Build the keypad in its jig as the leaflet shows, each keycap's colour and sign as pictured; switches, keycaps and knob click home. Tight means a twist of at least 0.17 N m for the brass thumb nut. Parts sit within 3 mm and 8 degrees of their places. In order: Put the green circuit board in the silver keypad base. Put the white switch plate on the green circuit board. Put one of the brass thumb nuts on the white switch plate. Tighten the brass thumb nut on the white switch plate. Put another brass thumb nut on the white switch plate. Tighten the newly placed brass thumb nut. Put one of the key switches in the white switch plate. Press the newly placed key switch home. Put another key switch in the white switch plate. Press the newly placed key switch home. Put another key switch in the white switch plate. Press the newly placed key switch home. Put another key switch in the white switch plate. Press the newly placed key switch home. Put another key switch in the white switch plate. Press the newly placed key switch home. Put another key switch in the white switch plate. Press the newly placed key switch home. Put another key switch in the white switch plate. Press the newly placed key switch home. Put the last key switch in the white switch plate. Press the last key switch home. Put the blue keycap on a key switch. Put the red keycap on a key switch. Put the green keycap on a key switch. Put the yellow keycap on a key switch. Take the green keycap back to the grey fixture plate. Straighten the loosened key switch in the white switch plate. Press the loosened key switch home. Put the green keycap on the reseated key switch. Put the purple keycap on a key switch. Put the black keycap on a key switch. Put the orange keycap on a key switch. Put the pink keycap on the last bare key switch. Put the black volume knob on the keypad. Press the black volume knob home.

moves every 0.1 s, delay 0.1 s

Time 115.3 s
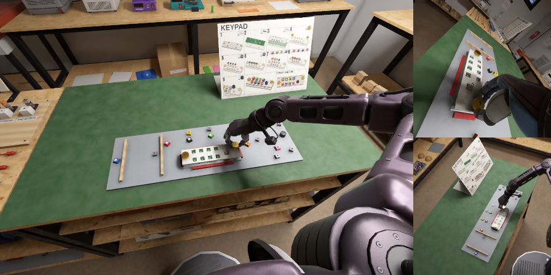C552 R524627343501600500404501528016t509524603i520552604m505552604r492536547l482535543e593553302 E476552

R499499499500520500500t513530486m500487494
R499499499500516500500
R499499499500509500500t514529487m499487494
Rt514528487
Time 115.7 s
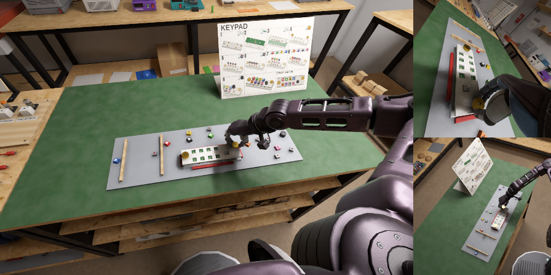C552 R524627343501600500413501550016t509524603i520552604m506553604r492536547l482535543e595554301 E476552

Rt515527488i498488495m498488494
hold
R499499499500502500500t515526489i498489496m500490495
R499499498500508500500i498487496m501492497
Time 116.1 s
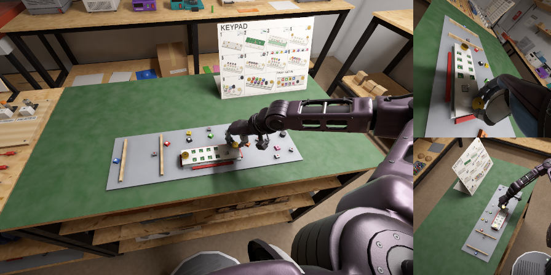C552 R524627343501600500415501552015t510525603i520553604m503550603r492536547l482535543e595554300 E476552

R498499498500513500500
R498500498500517500500t514526488i497486494
R498500498500518500500t515525489
R498499497500518500500t515523490i497487495m500494497
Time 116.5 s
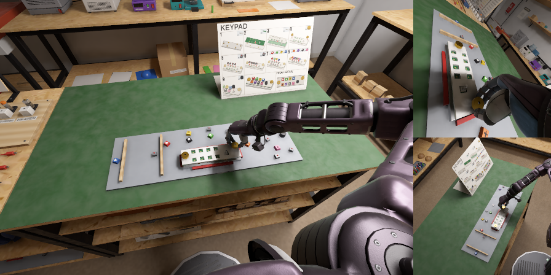C552 R524627344500600499422501563014t510525603i521553605m504550604r492536547l482535543e595554300 E476552

R498499498500517500500
R497499498500512500500t516524489i497486495m500493497
Rt515525488i497485494
R496499497
